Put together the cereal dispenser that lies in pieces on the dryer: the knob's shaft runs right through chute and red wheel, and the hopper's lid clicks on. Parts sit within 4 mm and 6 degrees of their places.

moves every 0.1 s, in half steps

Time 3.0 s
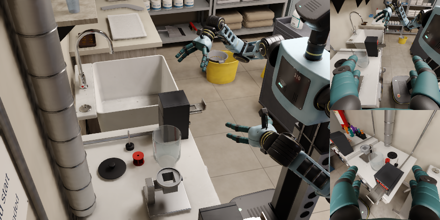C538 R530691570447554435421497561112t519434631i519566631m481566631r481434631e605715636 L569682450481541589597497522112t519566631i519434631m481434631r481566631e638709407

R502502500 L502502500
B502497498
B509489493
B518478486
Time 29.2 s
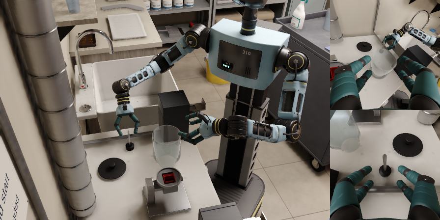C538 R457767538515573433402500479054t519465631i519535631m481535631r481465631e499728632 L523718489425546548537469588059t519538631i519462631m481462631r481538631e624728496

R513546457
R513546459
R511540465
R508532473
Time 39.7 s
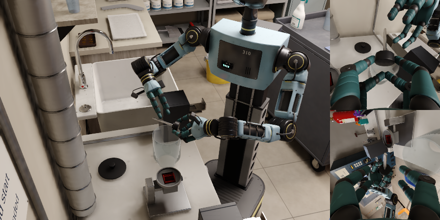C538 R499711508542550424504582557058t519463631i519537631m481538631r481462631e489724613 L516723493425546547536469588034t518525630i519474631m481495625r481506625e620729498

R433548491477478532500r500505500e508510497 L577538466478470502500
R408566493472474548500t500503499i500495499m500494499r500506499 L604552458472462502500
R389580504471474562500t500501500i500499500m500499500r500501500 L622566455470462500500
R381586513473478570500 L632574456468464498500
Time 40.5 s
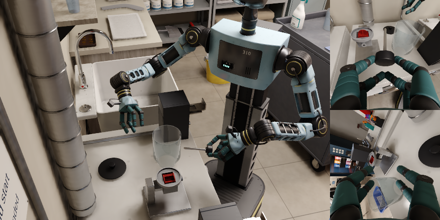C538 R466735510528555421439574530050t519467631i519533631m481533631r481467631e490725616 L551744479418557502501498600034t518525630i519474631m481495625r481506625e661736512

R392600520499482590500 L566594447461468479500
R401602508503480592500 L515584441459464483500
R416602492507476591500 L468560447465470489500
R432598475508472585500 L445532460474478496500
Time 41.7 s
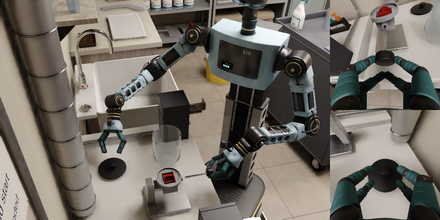C538 R442763505496567426400500505050t519467631i519533631m481533631r481467631e489724608 L549759465428561468480526594034t518525630i519474631m481495625r481506625e655741519

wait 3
L498504500
L492506497
L486504495
L482502497
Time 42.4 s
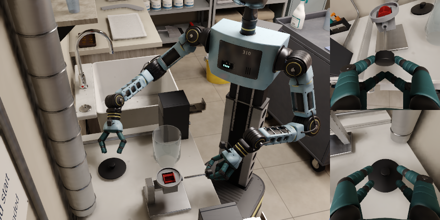C538 R442763505496567426400500505050t519467631i519533631m481533631r481467631e489724608 L548759465428561468480526594034t518525630i519474631m481495625r481506625e654741519

L480502496
L476500496
L468500494
L460500493
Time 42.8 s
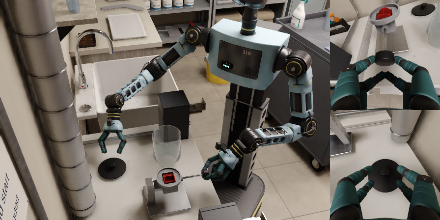C538 R442763505496567426400500505050t519467631i519533631m481533631r481467631e489724608 L544759464428561468480525595034t518525630i519474631m481495625r481506625e650741517

L460500493
L464500495
L466502493
L464500493
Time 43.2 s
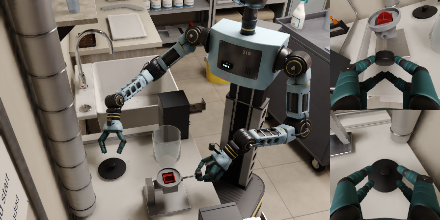C538 R442763505496567426400500505050t519467631i519533631m481533631r481467631e489724608 L537759463428561468480525595034t518525630i519474631m481495625r481506625e643742516

L455500491
L447500490
L451500490
L462500493
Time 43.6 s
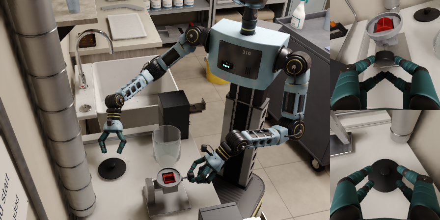C538 R442763505496567426400500505050t519467631i519533631m481533631r481467631e489724608 L529759461428561468480525595034t518525630i519474631m481495625r481506625e635741514

L472500496
L478500496
hold
hold
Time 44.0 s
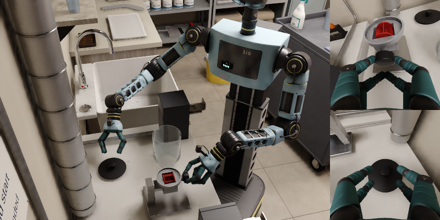C538 R442763505496567426400500505050t519467631i519533631m481533631r481467631e489724608 L525759460428561468480525595034t518525630i519474631m481495625r481506625e631741513

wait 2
Lt500484495i499526490m500508496r500492496
Lt500495499i500509498m500503499r500497499
Lt500501500i500499500m500499500r500501500
Lt500503500i500497500m500497500r500503500
Lt500505500i500495500m500495500r500505500
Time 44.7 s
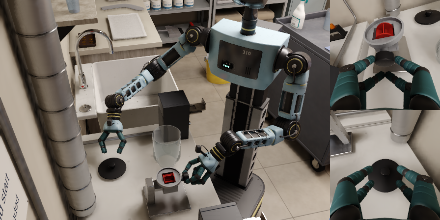C538 R442763505496567426400500505050t519467631i519533631m481533631r481467631e489724608 L525759460428561468479525594040t518528631i519472631m481492626r481508626e631740513

L504498502t500514500i500486500m500477504r500522504
L519488510t500512500i500489500m500475505r500524505
L537474515t500502500i500498500m500482504r500518504
L554456522t500508500i500491500m500479502r500521502
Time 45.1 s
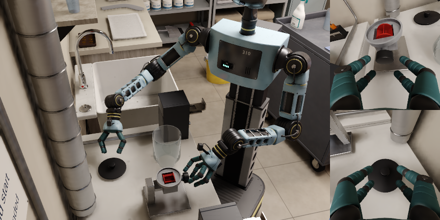C538 R442763505496567426400500505050t519467631i519533631m481533631r481467631e489724608 L528757461428561468479526594058t518537631i519463631m481470630r481530630e633741514

L566442523500502502500t500519500i500480500m500472501r500528501
L575420516505508514500t500525501i500472500m500468501r500533501
L576400508510516525500m500475500r500525500
L561378511518526529500t500511500
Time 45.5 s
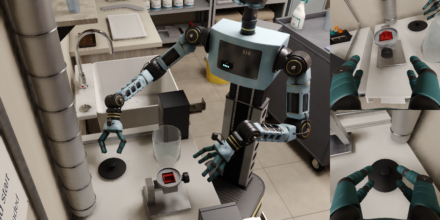C538 R442763505496567426400500505050t519467631i519533631m481533631r481467631e489724608 L539743464422556473482521596109t518562632i519436632m481438632r481563632e643741514

L541362521524532526500m500494499e534468446
L507360545529534512500r500502499e489462429
L479368567530532496500
L449388588527526482500
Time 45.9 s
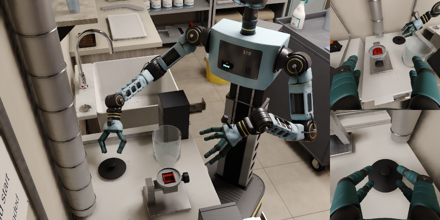C538 R442763505496567426400500505050t519467631i519533631m481533631r481467631e489724608 L540721471416554496498505600112t518566632i519434631m481434631r481566631e645735504

L430412603524520472500
L413446614519510465500
L405480617513502465500
L405520615505496466500
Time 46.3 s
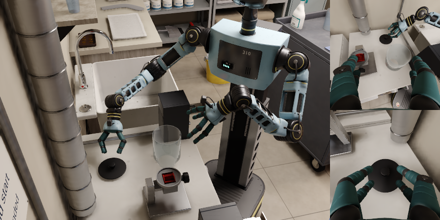C538 R442763505496567426400500505050t519467631i519533631m481533631r481467631e489724608 L526713489427568506503494600112t518566632i519434631m481434631r481566631e625728495

L410554607498490470500
L419584594494486473500
L432600579492486477500
L449596558491488483500
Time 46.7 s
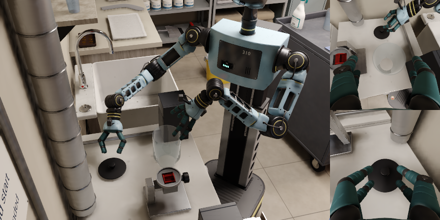C538 R442763505496567426400500505050t519467631i519533631m481533631r481467631e489724608 L513726504438579500496497600112t518566632i519434631m481434631r481566631e611726500

L467576542493490489500
L482548523
L493524512
hold
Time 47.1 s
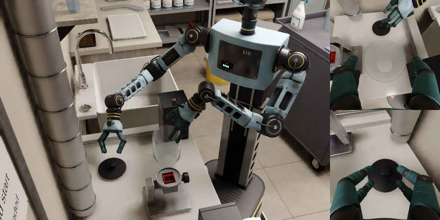C538 R442763505496567426400500505050t519467631i519533631m481533631r481467631e489724608 L509734508441581495492500600112t518566632i519434631m481434631r481566631e608727503

L502504502500500500500
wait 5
Lt500502499i500498499m500498499r500502500
Lt500509495i500491495m500491495r500509496
Lt500519489i500481489m500481489r500519489
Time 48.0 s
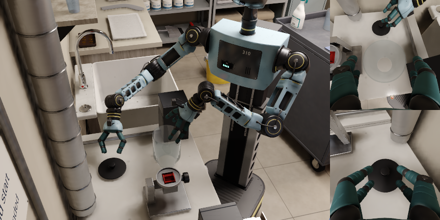C538 R442763505496567426400500505050t519467631i519533631m481533631r481467631e489724608 L509734508441581495492500600112t518569630i519432630m481432630r481569630e608727504

Lt500524484i500476484m500476484r500524484
Lt500520486i500479485m500479485r500521485
Li500487490m500487490
Lr500506495
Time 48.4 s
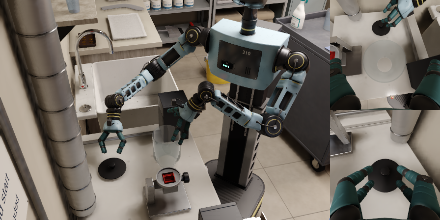C538 R442763505496567426400500505050t519467631i519533631m481533631r481467631e489724608 L509734508441581495492500600112t518594614i519408615m481408615r481593615e608727504

hold
hold
L498514500t500486509i500513509m500513508r500487509
L490528497t500496503i500506505m500506505r500495505
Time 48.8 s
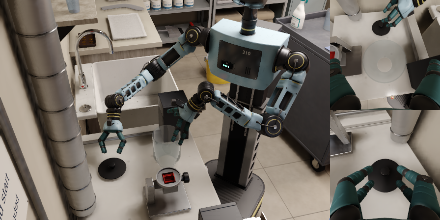C538 R442763505496567426400500505050t519467631i519533631m481533631r481467631e489724608 L509735508441581495492500600112t518588618i519410617m481411617r481590617e608728504

L484544497t500497502i500504503m500504503r500496503
L480554496t500496502i500504502m500505503r500498500
L482552499t500495502m500504502r500492503
L486544499t500496502i500504502m500504502r500498500
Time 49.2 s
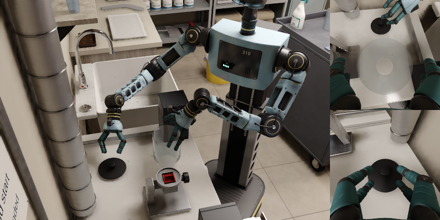C538 R442763505496567426400500505050t519467631i519533631m481533631r481467631e489724608 L505743507442581496492500600112t518584620i519415620m481416620r481584620e608729505

L490534497t500497501i500504502m500503501r500495502
L492528497t500493504i500510506m500510506r500491506
L494518500t500498501i500502501m500502501r500498501
hold
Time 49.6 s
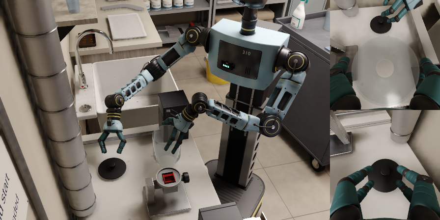C538 R442763505496567426400500505050t519467631i519533631m481533631r481467631e489724608 L504747507442581495492500600112t518579623i519421623m481422623r481579623e607729507

Lm500497498
hold
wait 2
L502502500t500496504i500505504m500505504r500495504
hold
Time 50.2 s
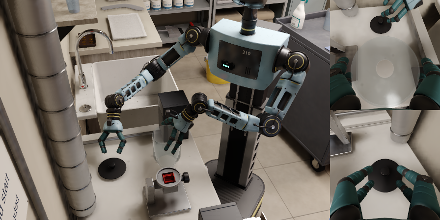C538 R442763505496567426400500505050t519467631i519533631m481533631r481467631e489724608 L503747507441581495492500600112t518579623i519421623m481421623r481579623e607730507

Lt500495504i500506504m500505504
Lt500492505i500506504m500506504r500495504
Lt500492505i500506504m500507504r500494504
Lt500498501i500506504m500507504r500493504
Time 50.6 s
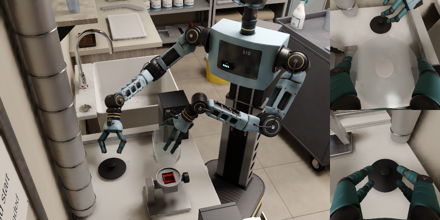C538 R442763505496567426400500505050t519467631i519533631m481533631r481467631e489724608 L503747507441581495492500600112t518573628i519426627m481428628r481573628e607730507

Li500501501m500507504r500492504
L502504500i500501500m500501500r500493503
Lt500495502i500505502m500502501r500498501
Lt500487505i500519507m500515505r500487504
Lt500479507i500533509m500531507r500473506
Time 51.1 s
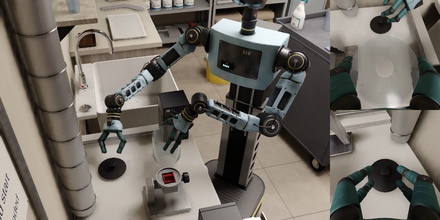C538 R442763505496567426400500505050t519467631i519533631m481533631r481467631e489724608 L503747507441581495492500600112t518572628i519428628m481431629r481568630e607729507

Lt500473507i500543508m500541506r500462506
Lm500537506
L502504500i500539507
L502492500r500463506
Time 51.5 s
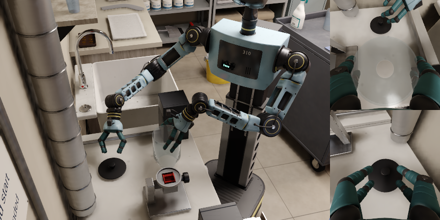C538 R442763505496567426400500505050t519467631i519533631m481533631r481467631e489724608 L504747507441581495492500600112t519569629i519431629m481435631r481566630e608730507

L500476500
L500462500
L502456502
L504466502
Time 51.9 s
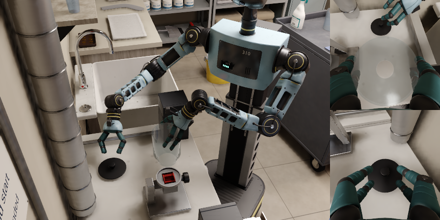C538 R442763505496567426400500505050t519467631i519533631m481533631r481467631e489724608 L503743507441581495492500600112t519569629i519431629m481435631r481566630e606728506

hold
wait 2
L504500500
hold
hold
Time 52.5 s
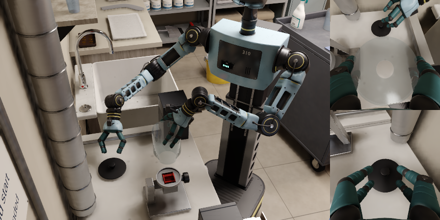C538 R442763505496567426400500505050t519467631i519533631m481533631r481467631e489724608 L503740507441581495492500600112t519569629i519431629m481435631r481566630e605727506

hold
L504500500
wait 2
L512480499500498502500e503494488
L518458497500498504500
L529424486500496506500
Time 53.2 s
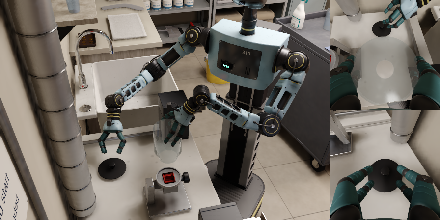C538 R442763505496567426400500505050t519467631i519533631m481533631r481467631e489725608 L505736507441580495491500600112t519569629i519431629m481435631r481566630e606727505

L534398473499496508500
L536384451499496508500
L533380432499496508500
L527384414502496506500
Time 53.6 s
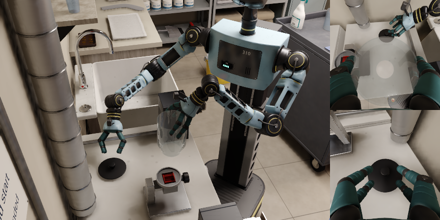C538 R442763505496567426400500505050t519467631i519533631m481533631r481467631e489725608 L510718498437578493489499599112t519569629i519431629m481435631r481566630e605723500

L520390401502496506500
L513400389502496504500
L507410380500494502500t499475506i501538506m501535505r501463505e487426455
L500426370500494502500i501538506m501535505r501463505e487422457
